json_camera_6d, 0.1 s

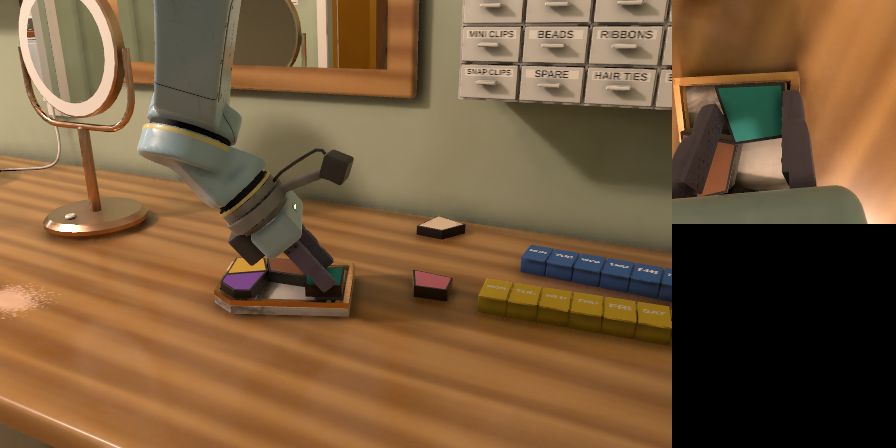R -14 54 631, 64 72 28, 4 34 -94, 45. Camera 306, -2 -94 -33
{"arm": {"position": [-0.014, 0.054, 0.631], "rotation": [0.769, -0.612, -0.186, 0.041, 0.338, -0.940], "gripper": 0.045}}

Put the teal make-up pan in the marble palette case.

{"arm": {"position": [-0.014, 0.058, 0.632], "rotation": [0.768, -0.612, -0.186, 0.042, 0.338, -0.940], "gripper": 0.044}}
